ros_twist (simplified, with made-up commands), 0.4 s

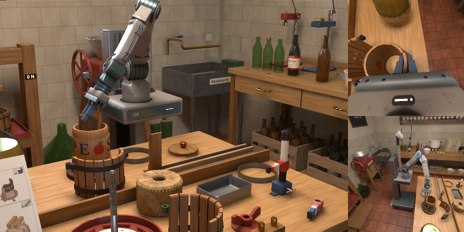R 410 -434 207, -1 -62 -79, -100 3 -1, 12. Base. Camera 1958 -1068 681, -79 55 -27, 57 82 0

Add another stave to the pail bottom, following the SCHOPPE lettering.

twist: {linear: {x: 0.006, y: -0.017, z: -0.012}, angular: {x: 0.02, y: 0.01, z: 0.05}}
gripper: {position: 0.000}
cmd_vel: {linear: {x: 0.000, y: 0.000}, angular: {z: 0.000}}
